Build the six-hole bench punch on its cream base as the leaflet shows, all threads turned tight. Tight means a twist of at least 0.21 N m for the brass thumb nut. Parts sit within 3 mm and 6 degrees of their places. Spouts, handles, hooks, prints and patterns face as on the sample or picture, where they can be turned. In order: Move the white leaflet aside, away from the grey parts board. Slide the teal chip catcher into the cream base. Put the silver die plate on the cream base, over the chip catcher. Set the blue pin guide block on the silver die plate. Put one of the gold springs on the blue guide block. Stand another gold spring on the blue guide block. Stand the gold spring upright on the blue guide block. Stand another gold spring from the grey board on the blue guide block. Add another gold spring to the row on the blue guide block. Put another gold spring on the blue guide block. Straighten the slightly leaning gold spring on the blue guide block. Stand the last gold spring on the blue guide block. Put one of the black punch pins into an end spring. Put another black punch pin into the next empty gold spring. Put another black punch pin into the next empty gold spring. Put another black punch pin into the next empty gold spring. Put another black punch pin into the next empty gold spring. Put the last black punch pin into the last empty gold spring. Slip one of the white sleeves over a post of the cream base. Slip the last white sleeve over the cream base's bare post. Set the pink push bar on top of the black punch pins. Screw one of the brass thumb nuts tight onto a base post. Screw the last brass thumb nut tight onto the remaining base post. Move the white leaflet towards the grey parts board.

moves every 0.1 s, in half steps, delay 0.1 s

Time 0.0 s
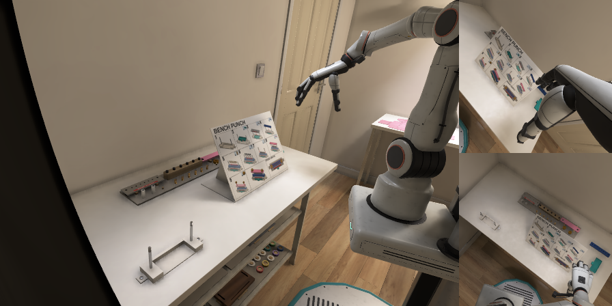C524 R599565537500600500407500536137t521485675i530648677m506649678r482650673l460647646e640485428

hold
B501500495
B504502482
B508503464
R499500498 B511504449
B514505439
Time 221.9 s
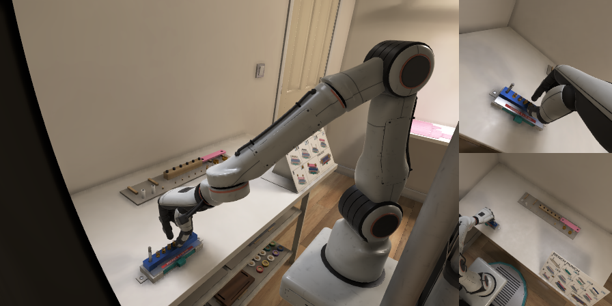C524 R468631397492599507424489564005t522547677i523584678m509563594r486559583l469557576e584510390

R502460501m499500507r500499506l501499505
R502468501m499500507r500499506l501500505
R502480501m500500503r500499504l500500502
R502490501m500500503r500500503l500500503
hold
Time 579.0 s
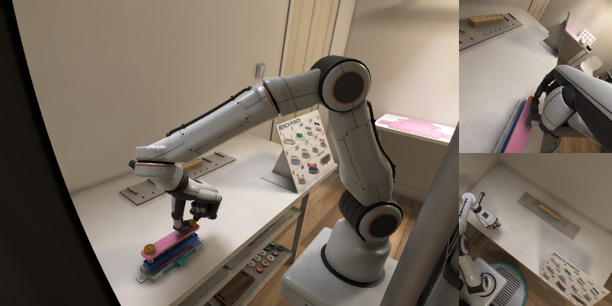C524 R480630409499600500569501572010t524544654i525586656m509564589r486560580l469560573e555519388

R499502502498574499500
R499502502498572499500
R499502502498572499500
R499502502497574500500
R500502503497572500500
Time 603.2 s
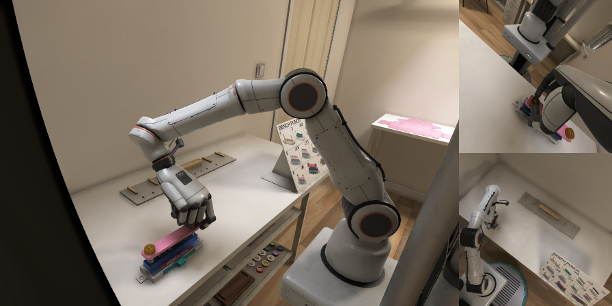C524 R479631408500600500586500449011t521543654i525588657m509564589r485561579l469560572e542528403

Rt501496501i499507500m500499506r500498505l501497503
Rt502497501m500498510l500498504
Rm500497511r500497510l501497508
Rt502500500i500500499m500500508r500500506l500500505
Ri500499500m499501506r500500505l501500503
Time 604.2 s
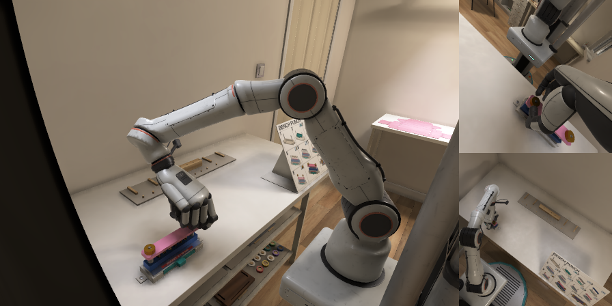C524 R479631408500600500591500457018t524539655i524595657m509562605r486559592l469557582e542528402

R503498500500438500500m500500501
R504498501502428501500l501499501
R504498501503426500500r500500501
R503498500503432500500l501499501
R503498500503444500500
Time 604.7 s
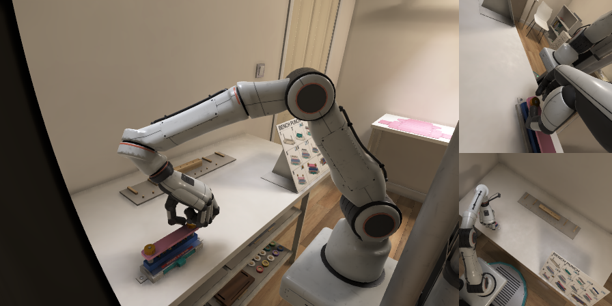C524 R479631409499600499599501517018t524539655i524595657m509562605r486557594l470556584e543527395

R503498500501460498500
R503498500500476500500
R502498501500488500500
hold
hold
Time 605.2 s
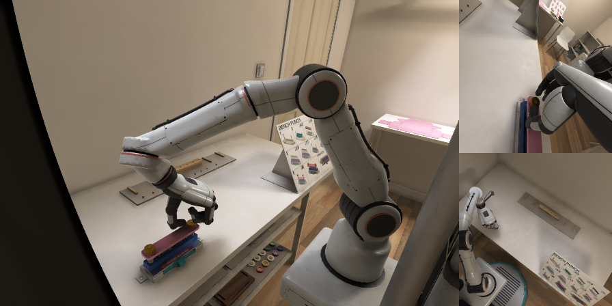C524 R479631409500600499590500543018t524539655i524595657m509562605r486557594l470555584e546524392

Rt500502500i500497500
Rt501504500i501495500
Ri501495500
Rt500503500i500495500
Rt500502500i500495500
Rt500502500i500495500
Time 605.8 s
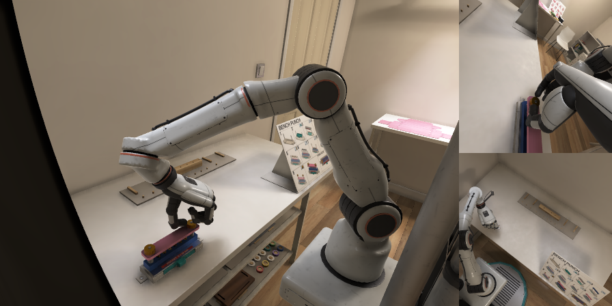C524 R479631409500600500590500543012t525543655i525590657m509562605r486557594l470555584e546524392

Rt500498499i500499499
Rt500503498i501495497m500500498r500500498l500501498
R503500500t501509496i502490495m500499495r500500496l501500496
Rt501514495i502486493r500500496l501501496
Ri502487494m500500495r500500496l501501496
Rt502515495i503485494m500500495r500500496l501501496
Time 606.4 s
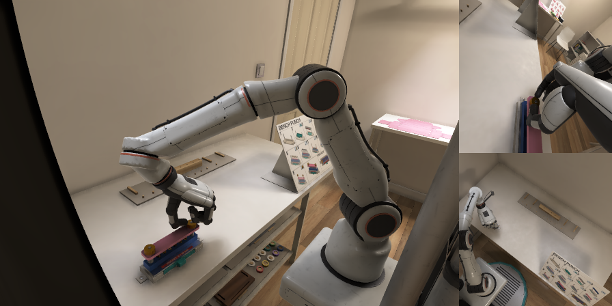C524 R479631409500600500590500543009t525544654i525586656m509561601r486557591l470556581e546524392

Rt501513495i502487494r500500496
Rt502515494i503485493m500500496r500501496l500501497
Rt502516493i503484492m500500496r500501496l500501497
R503502500m500500496r500501496l500501497
R503504500502502501500m500501496r500501496l500501497
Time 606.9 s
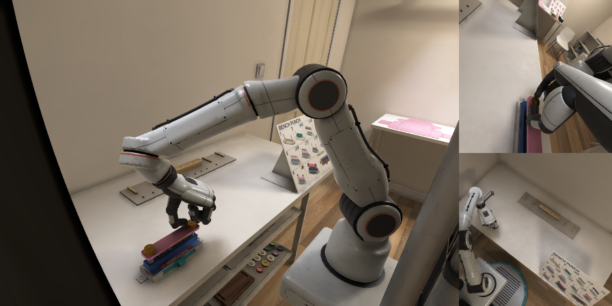C524 R479631409500600499590500543009t525544654i525586657m509561594r486558585l470558576e546524392

R501504498502514501500
R501504498500526500500m500502498r499502498l500501498
R501504498500534500500
R501504498500538500500
R501504498498540499500m500501499r500502499
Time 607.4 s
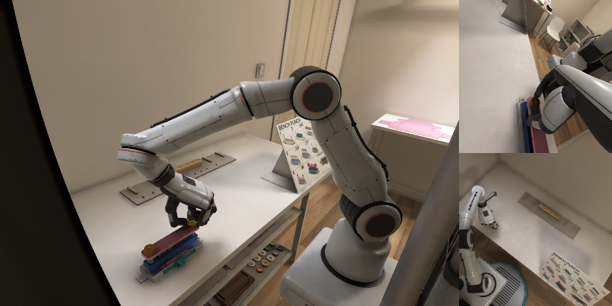C524 R479631409499600501597501524009t522544654i526586656m509563590r486560580l469559572e544526393

R501504498498538499500
R501504498500536500500
R501504498500532500500
R501504498497520500500
hold
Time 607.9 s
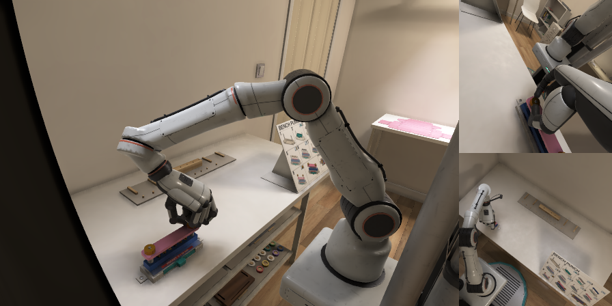C524 R479631409500600501600500494010t521545654i526586656m509564589r486561580l469559572e541528397

R501504498500504500500t508515494
hold
hold
R501504498499514502500
R501504498499528502500
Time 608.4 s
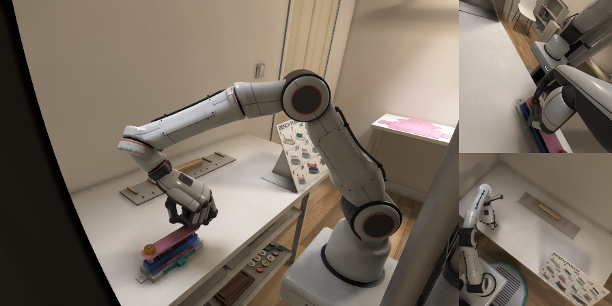C524 R479631408500600501600500492010t521544654i526586656m509564589r486561580l469559572e541528397

R500504500500534500500
R500504500498534499500
R501504498497522500500
hold
R501504498500504500500
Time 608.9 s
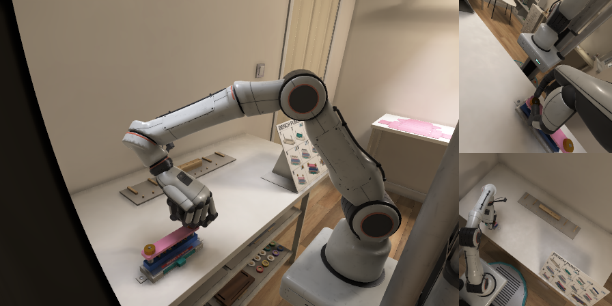C524 R479631409500600500595500469010t521544653i527586656m509564589r486561580l469559572e541528400

Rt508516494i501485493
R501504498500504500500
R501504498500514500500
R500504497500526500500
R500504497497530500500
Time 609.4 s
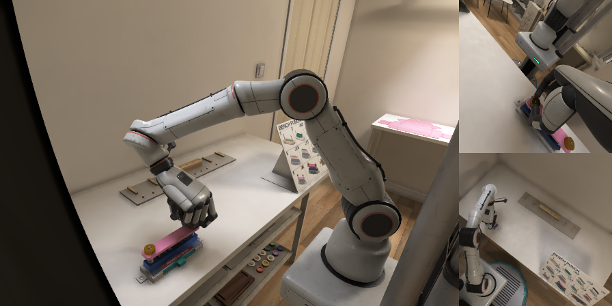C524 R479631409500600501593501464010t521544654i525587657m509564589r486561580l469559572e541528400

R500504497497530500500t509516494
R500504497500520500500
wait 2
R500502497t508512496i502488495
R500500497t503504499i501496499
Rt500499500i500501500
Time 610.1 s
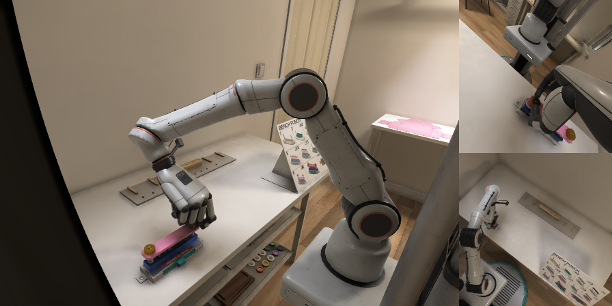C524 R479631409500600501587501451010t521544654i525587657m509564589r486561580l469559572e542528402

R500500497t499498500
Rt499497500i499502500
Rt499497500i499503500
Rt500494500i499508499m500499503r500499502l500499502
Rt501496500i499509499m500499508r500500505
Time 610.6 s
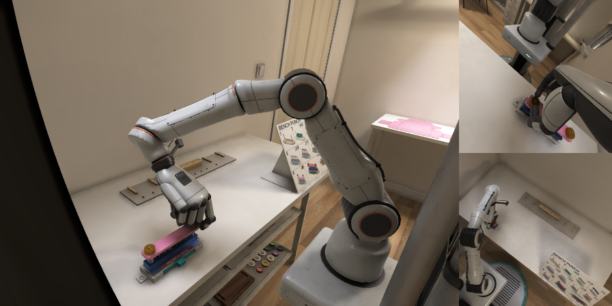C524 R479631408500600501586500449014t521542654i525589657m509564589r486561580l469559572e542528402

Rt502497501i499505500m500497511r500499506l501497507
Rm500498510r500499504l501498505
Rt502500501m500500508r500495506l502497505
Rm500501505r500497506l501499506
Rr500499506
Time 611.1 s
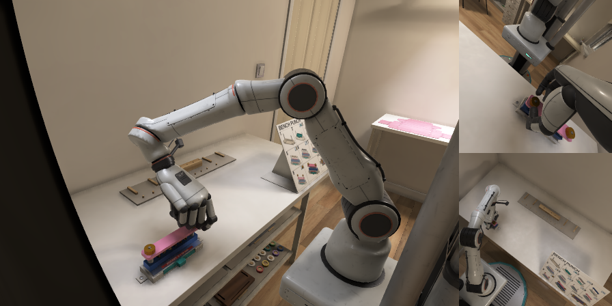C524 R479631408500600501586500449021t523537655i524596657m509561602r486559587l470556579e542528403

R503496500r500500503l500501504
Rm500500501r500500502
hold
hold
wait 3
R503492500
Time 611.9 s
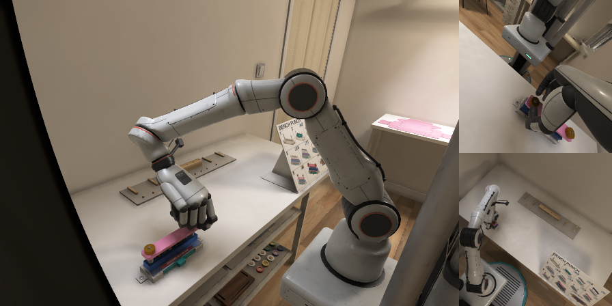C524 R479631408500600501586500449020t524537655i524596657m509562605r486557593l470556584e542528403

R503482500
R502470501499500502500
R502464501
R503468500
R504480501
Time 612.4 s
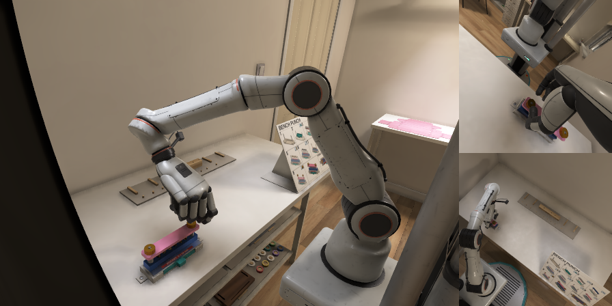C524 R479624408499600500586501449020t524537655i524596657m509562605r486557593l470556584e544527402

R503490500
R503496500
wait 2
Rt500499501i500501502m500500501
Rt501491511i499512513m499501512
Rt500473521i500530521m498518547
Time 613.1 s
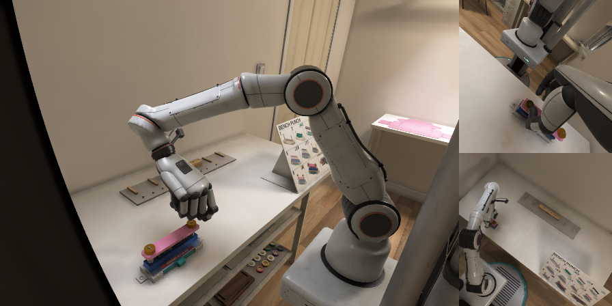C524 R479623408500600500586500449020t524537655i524596657m509562605r486557593l470556584e544526402

Rt499458520i504544517m499558567
Rt499458509i509536506m500576556
Rt498473499i508519499m501561524
Ri506507498m502532502
Rm501516499
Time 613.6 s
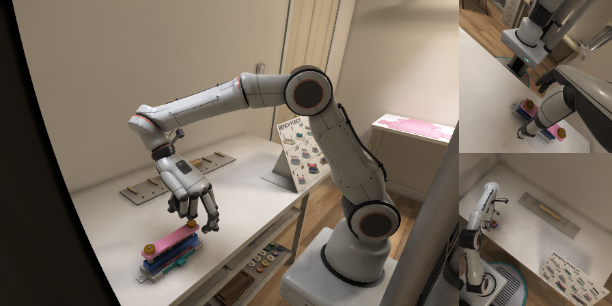C524 R479623408500600500586500449123t523491677i529644678m507625678r486557593l470556584e544526402

Rm501510500
hold
hold
hold
Rt500502501i501503499m500499500
R508496506500496500500t500512501i501497499m500493500
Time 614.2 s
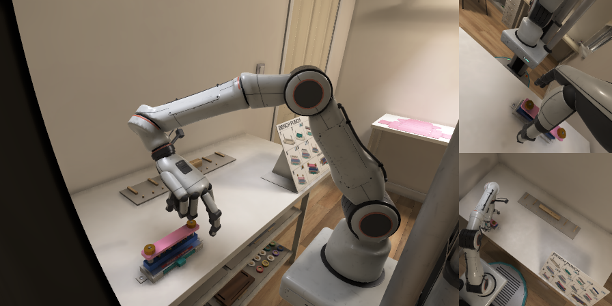C524 R479623408500600500586500449137t522484675i533644679m509649678r486557593l470556584e544526402

R516492512500492500500t500517501i501492499m500488500
R527488521502486501500i500491499m500488500
R537484527500482503500t500511500i500490499m500488500
R547480537500474503500t500512500i500488500m500488500
R557476545502468501500t500515500i500487500m500488500
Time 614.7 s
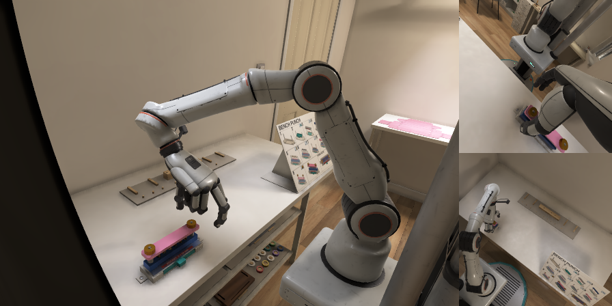C524 R485620413498600500592502460107t522504676i533631678m509633678r486557593l470556584e549523402

R561474548502466501500t500513500i500486500m500488500
R564472551502464501500t500511500i500487500m500488500
R566472552502462501500t500510500i500487500m500488500
R566474552503462500500t500509500i500488500m500488500
R566474555503462500500t500508500i500488500m500488500
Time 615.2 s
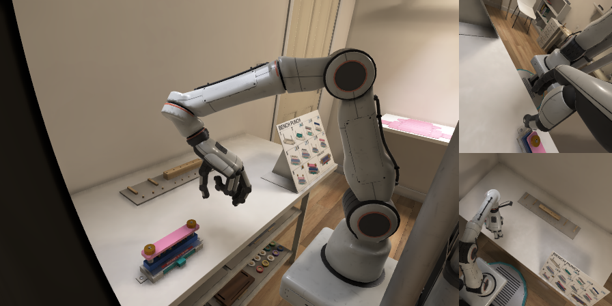C524 R501614427494600499600506493068t522523676i534610678m509613678r486557593l470556584e564515400

R565474556502462501500t500508500i500490500m500488500
R562472557500464500500t500508500i500496500m500495500
R561472558501464498500t500502500i500497500m500495500
R560472560503462500500t500502500m500497500
R560472560502462501500i500499500m500498500
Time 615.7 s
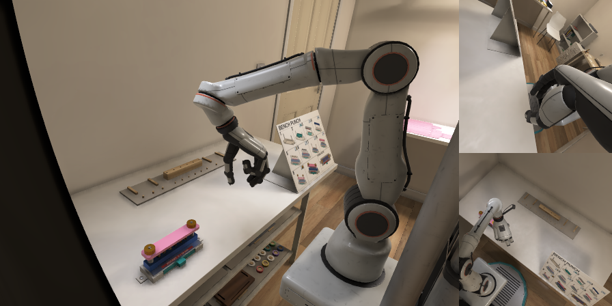C524 R516608440493600497597508524046t522533676i534599678m509601678r486557593l470556584e582510397

R557472560502464501500t500510498i500495499m500495498r500501498l500500498
R556474562502464501500t499500500i500501500m501500500r500500501l501500500
R556472562502464501500t500507499i500497499m500496499r500500499l501500499
R553472562500464500500t500497501i500502501m500502501r500500501l500500501
R550472562500462500500l500500501
